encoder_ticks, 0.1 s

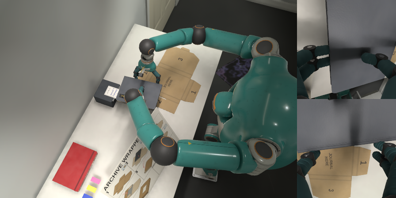R joints 77 35 -42 80 73 -103 56, 541 -102 157, -1 11 -99, 100 -8 -2, 99, tips 0 -59 145, 12 57 147, -12 58 146. L joints 111 44 -106 83 -55 47 -43, 541 26 148, 4 -37 -93, 1 -93 38, 50, tips 0 34 131, 12 -33 131, -12 -33 131. Torso joints 468. Base. Camera 331 509 1239, 14 -42 -90, -96 -29 -2
2928,2451,1565,2953,2875,872,2690,99,0,-59,145,12,57,147,-12,58,146,3312,2553,844,2989,1418,2588,1558,50,0,34,131,12,-33,131,-12,-33,131,468,0,0,2048

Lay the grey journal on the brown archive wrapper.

2928,2442,1567,2956,2877,885,2701,84,0,-57,146,12,53,147,-12,57,147,3316,2541,851,2989,1423,2576,1569,34,0,34,131,12,-21,128,-12,-8,122,468,-2,-4,2050
